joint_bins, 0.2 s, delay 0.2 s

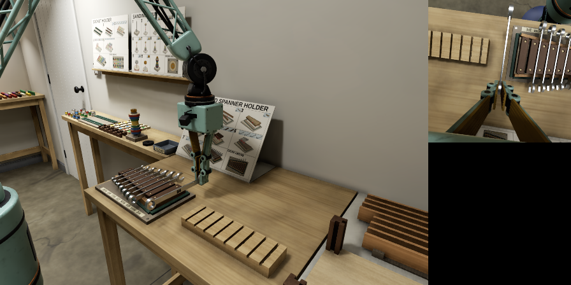R joints 35 30 117 -4 34 -32, 563 -385 80, -3 -3 -100, -1 100 -3, 7. Torso joints 86. Base. Camera 12 -930 481, 70 62 -34, 66 -75 -1

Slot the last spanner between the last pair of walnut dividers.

123 128 132 127 126 134 0 128 128 128 128
